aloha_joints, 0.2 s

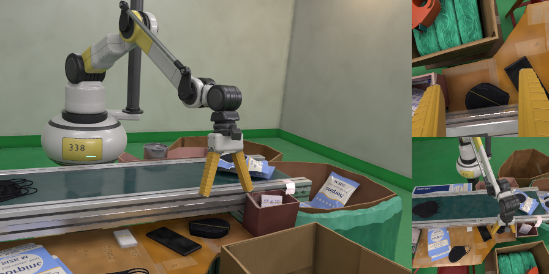R joints -33 63 119 -4 77 -163, 706 414 144, 22 6 -97, 28 -96 1, 111. Torso joints 21. Camera 1680 112 542, -95 22 -23, 21 97 8
[-0.573, 1.105, 2.085, -0.074, 1.350, -2.839, 1.00, 0.021]

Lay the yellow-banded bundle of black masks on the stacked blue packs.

[-0.573, 1.147, 2.127, -0.051, 1.393, -2.852, 0.64, 0.021]
